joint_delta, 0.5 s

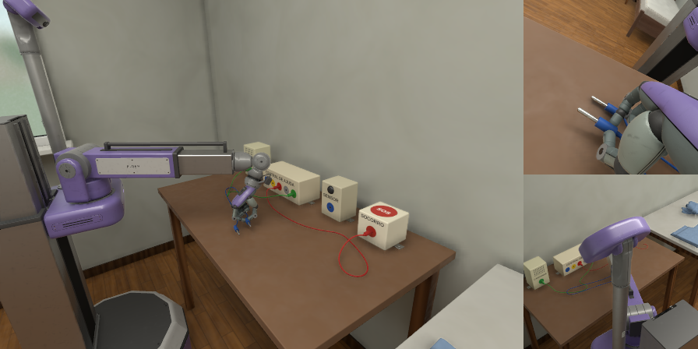R joints 24 87 172 -18 -112 161, 559 -303 22, 12 -17 -98, -99 8 -14, 0, tips 18 37 104, 19 58 103, 7 32 71, -8 28 65, -17 31 56. Torso joints 543. Base. Camera 247 -1191 549, 37 86 -34, 91 -41 -5

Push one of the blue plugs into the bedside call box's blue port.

R431517474425525344500t502516488i504485490m500501499r500501497l500500501 B500500500
